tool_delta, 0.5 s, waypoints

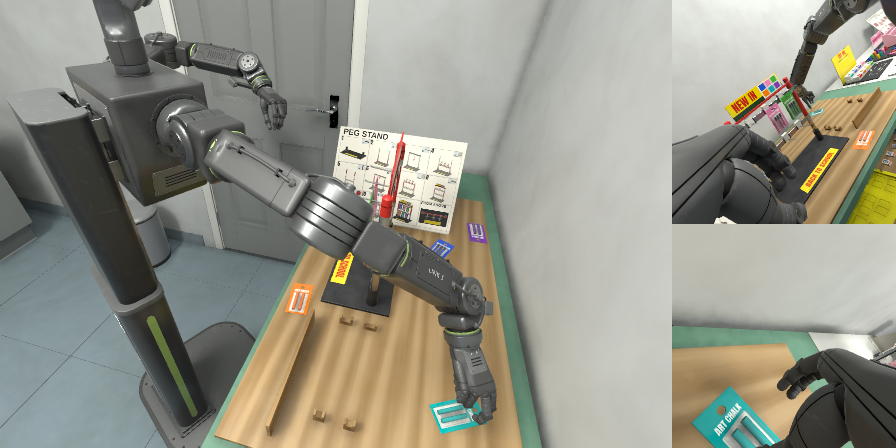R 272 631 307, -2 100 -6, 30 -5 -95, 54, tips 13 6 105, 20 72 105, 5 73 105, -8 33 56, -18 33 50. L -177 391 999, 8 94 -34, -71 30 63, 21, tips 12 -23 105, 20 -57 106, 5 -57 105, -8 -34 55, -18 -33 50. Base. Camera 706, 2 60 80, 100 -4 0

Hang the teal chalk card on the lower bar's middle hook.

R499500518506504510499t500500500i500500500m500500500l501500500 L500500500500500500499t500500500i500500500m500501500r500500500l500500500 B500500500
